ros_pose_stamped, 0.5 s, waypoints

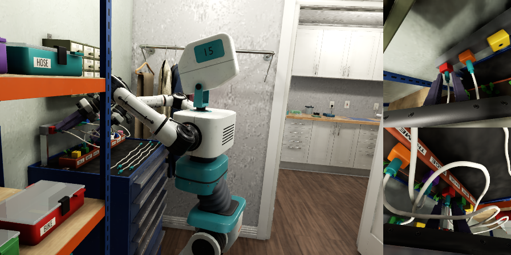R 603 100 103, 34 64 -69, -88 47 0, 25. L 639 261 169, 56 59 -58, 23 -79 -57, 25. Base. Camera -364 1088 427, 39 -90 -18, -91 -41 6
right_pose: {position: {x: 0.6025, y: 0.1004, z: 0.1030}, orientation: {x: -0.474, y: 0.788, z: 0.202, w: 0.337}}
right_gripper: {position: 0.0247}
left_pose: {position: {x: 0.6387, y: 0.2611, z: 0.1694}, orientation: {x: -0.889, y: -0.012, z: -0.320, w: 0.327}}
left_gripper: {position: 0.0247}
base: {forward: 0.0000, left: 0.0000, turn_left: 0.000}

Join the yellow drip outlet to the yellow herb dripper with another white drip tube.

right_pose: {position: {x: 0.5949, y: 0.0882, z: 0.1090}, orientation: {x: -0.475, y: 0.789, z: 0.202, w: 0.334}}
left_pose: {position: {x: 0.6286, y: 0.2544, z: 0.1774}, orientation: {x: -0.887, y: -0.015, z: -0.326, w: 0.327}}
base: {forward: -0.0001, left: 0.0000, turn_left: 0.000}
